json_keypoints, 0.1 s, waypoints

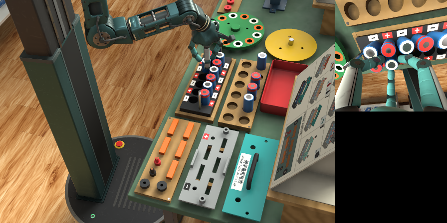R 353 147 76, 1 -1 -100, -72 -70 0, 36, tips 0 -27 152, 24 14 152, -22 13 153. Base. Camera 563 -1014 1114, -21 64 -74, 97 22 -8
{"arm": {"points": [351.6, 147.8, 195.9, 372.8, 166.6, 75.9, 332.3, 127.4, 75.9], "thumb": [0.0, -26.5, 151.8], "index": [23.6, 13.6, 152.3], "middle": [-22.3, 12.9, 152.5]}, "base": [0.0, 0.0, 0.000]}

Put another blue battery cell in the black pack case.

{"arm": {"points": [352.8, 147.4, 204.8, 372.9, 166.8, 84.8, 332.2, 127.2, 84.9], "index": [23.6, 13.7, 152.2], "middle": [-22.0, 12.8, 152.4]}}
